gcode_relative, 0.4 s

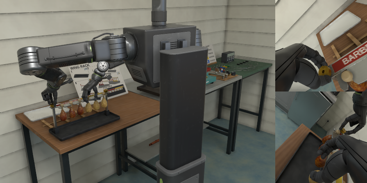R 463 162 1026, 0 0 -100, -6 100 0, 36, tips 12 15 104, 20 64 105, 6 63 106, -8 34 55, -18 33 50. L 498 365 1038, 0 1 -100, -96 -27 0, 18, tips 14 -22 105, 21 -52 105, 8 -54 106, -8 -36 47, -18 -35 43. Base. Camera -832 701 1534, 79 -52 -32, -56 -83 -2

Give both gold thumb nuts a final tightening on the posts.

T1 G91 G1 X7.5 Y0.3 Z-0.3 A0.0 B0.0 C0.0 S36.7
T2 G91 G1 X0.0 Y0.0 Z0.0 A0.0 B0.0 C0.0 S3.2
T2 M100 (thumb) 1.5 -0.4 0.4
